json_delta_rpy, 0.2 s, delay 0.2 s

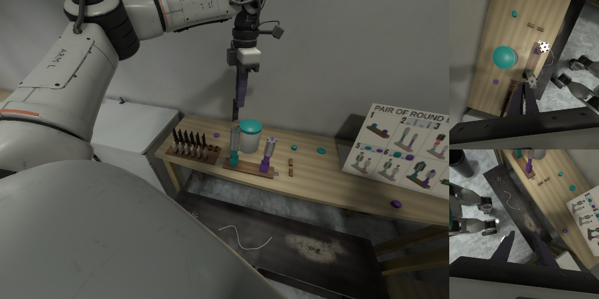R 443 -263 328, 9 28 -96, 95 -32 0, 51. L 550 307 309, 0 0 -100, -63 -78 0, 6. Base. Head 38 46. Camera 134 49 576, 55 43 -72, 61 -79 0

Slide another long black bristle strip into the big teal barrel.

{"left": {"position": {"x": 1.5, "y": -4.8, "z": -7.0}, "rotation": {"roll": 0.0, "pitch": 0.0, "yaw": 3.1}, "grip": 0.00}}
